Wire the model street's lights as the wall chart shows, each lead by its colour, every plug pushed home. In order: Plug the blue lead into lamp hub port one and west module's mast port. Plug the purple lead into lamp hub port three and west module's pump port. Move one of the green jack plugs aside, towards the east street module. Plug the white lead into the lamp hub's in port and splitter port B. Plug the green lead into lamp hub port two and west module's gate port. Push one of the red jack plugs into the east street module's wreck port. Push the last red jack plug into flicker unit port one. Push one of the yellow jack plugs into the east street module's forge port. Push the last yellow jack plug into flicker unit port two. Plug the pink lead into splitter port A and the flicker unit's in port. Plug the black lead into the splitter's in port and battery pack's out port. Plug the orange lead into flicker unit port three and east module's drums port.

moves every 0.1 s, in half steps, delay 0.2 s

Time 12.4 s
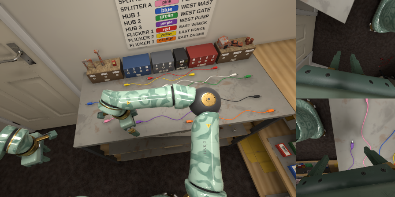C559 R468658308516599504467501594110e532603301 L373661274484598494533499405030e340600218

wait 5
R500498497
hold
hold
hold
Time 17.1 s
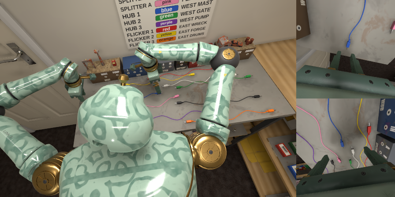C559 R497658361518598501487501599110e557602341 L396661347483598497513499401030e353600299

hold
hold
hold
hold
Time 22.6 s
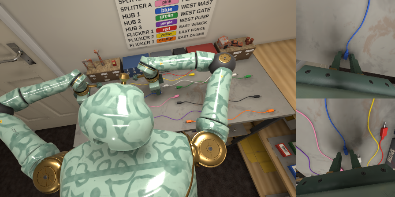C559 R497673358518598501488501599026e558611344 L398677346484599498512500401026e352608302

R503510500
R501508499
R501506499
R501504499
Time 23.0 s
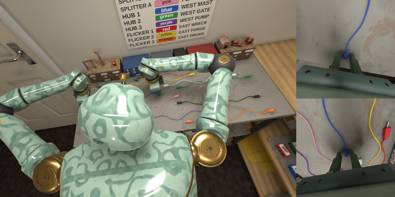C559 R497676358518598501489501599026e558613344 L398677346484599498512500401026e352608302

R501504499
hold
R500502500
R500502500
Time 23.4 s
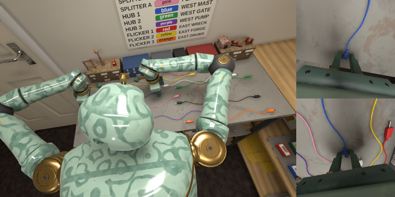C559 R498677358518598501489501599026e559614344 L398677346484599498512500401026e352608302

R501502499
R501502499
R501502499
R501504499
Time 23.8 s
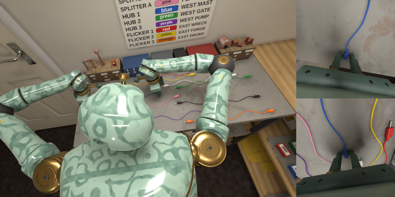C559 R498678358518598501489501599026e559614344 L398677345484599498512500401026e352608302

hold
R500498500
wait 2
R500500497
hold
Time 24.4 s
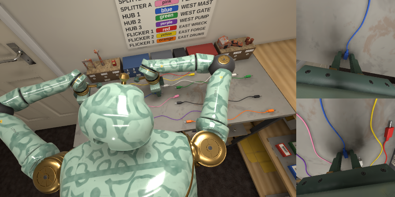C559 R498678358518598501489501599026e559614344 L398677346484599498512500401026e352608302

hold
R500498497
R499496499
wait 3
R501500499500500500474 L501498499500500500474
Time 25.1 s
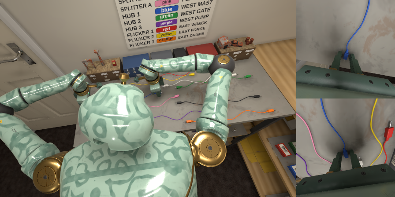C559 R498677358518598501489501599026e558614345 L398677346484599498512500401026e352608302

hold
hold
hold
L499500499
hold
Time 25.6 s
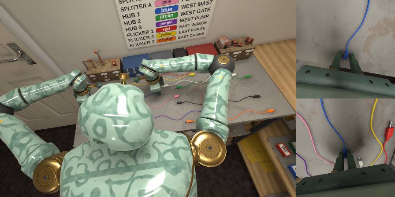C559 R498677358518598501489501599011e559614345 L398677346484599498512500401026e352608302

hold
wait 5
R499484499 L501484499
R496468501500498500500 L501468501500502500500
R491456503500492500500 L506456506500508500500
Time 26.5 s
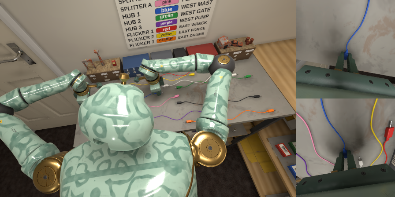C559 R498677358518598501489501599011e559614345 L398677345484599498512500401011e352608302

R486452506500484500500 L508454509500516500500
R480456508500474500500 L511456511500524500500
R477462508500470500500 L511464514500530500500
R476470510500468500500 L513470513500532500500
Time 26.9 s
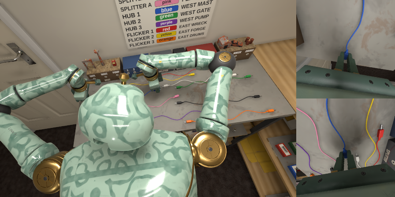C559 R495668359518598502480501598011e556607344 L399667347484599499503500400011e353602301

R476476513501468501500 L514474514500532500500
R474480511501468501500 L513478516500532500500
R474482511500468500500 L514482514500532500500
R473484510500466500500 L514486514501532499500
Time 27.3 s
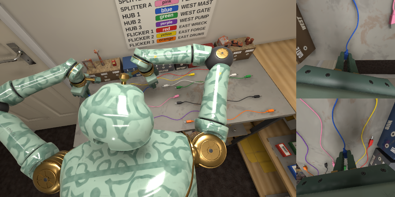C559 R490662362516598507457501590011e551602344 L402661350484599503479499402011e356599302

R473486510501466501500 L515488516503532500500
R473488507501468501500 L517488514501532501500
R473490507500468500500 L515490513500532500500
R472492508500468500500 L514492514500532500500
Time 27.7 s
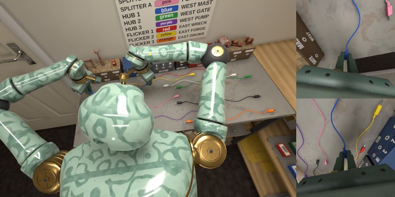C559 R484659364514598510436501577011e547600344 L405658354485599507456500410011e358597304

R473492510501468501500 L514494514500532500500
R473494510501468501500 L518494513500532500500
R472496508500468500500 L518496513500532500500
R472498508500468500500 L517498514500532500500
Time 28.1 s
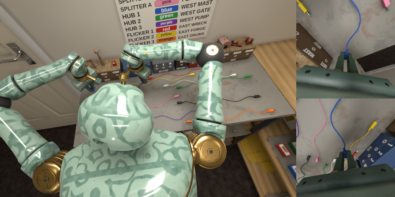C559 R478657366511598513421501561011e543599344 L408657357487599510438499422011e360596305

R472498508501468501500 L515500516501534499500
R472500508501466501500 L517500514501534499500
R472502508500466500500 L515502513500532500500
R472504508500468500500 L515504516500532500500
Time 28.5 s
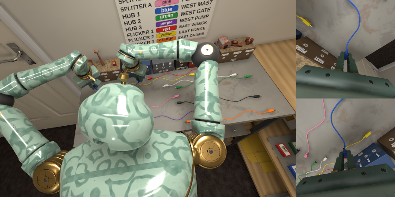C559 R471657368507598516407501537011e538599345 L412657361490599513418500442011e362596307

R470506510501468501500 L517506517500532500500
R470508510501468501500 L518508516500532500500
R469510511500468500500 L518510516500532500500
R469514514501468499500 L518514519501532499500
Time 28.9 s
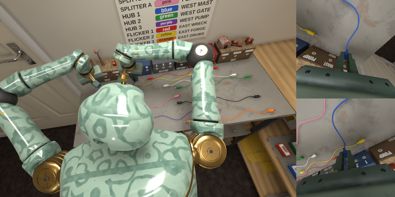C559 R465658370503598517401501516011e535599345 L415658364493599515408499461011e363597309

R469518517503470500500 L517520523501530499500
R470524521501480501500 L514524526501518501500
R476530524 L510528527501508501500
R484526521500498500500 L505526523
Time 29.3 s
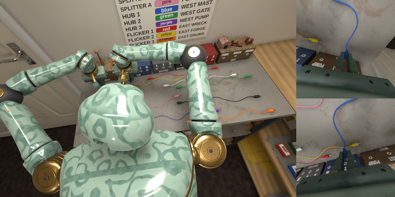C559 R458661373500598518400501492011e530602346 L419661368497599516401500484011e366599312

R491518514 L501518516
R497508506 L501508507
hold
L500498500
